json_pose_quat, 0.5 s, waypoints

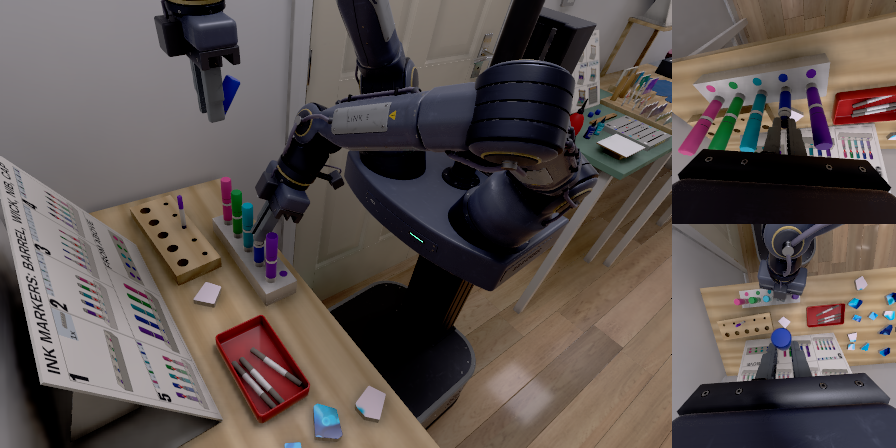R 543 -81 376, -6 1 -100, 7 100 0, 19. L 470 -81 119, 42 -14 -90, 32 95 0, 8. Base. Camera 760 401 631, -54 -54 -65, -77 62 12
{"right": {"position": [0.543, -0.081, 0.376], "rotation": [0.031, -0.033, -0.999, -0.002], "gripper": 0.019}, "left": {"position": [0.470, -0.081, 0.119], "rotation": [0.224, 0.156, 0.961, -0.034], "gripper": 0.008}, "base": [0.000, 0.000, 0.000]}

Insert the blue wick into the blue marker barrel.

{"right": {"position": [0.502, -0.082, 0.249], "rotation": [0.204, -0.032, -0.978, -0.009], "gripper": 0.000}, "left": {"position": [0.451, -0.072, 0.138], "rotation": [0.278, 0.135, 0.950, -0.029], "gripper": 0.021}}
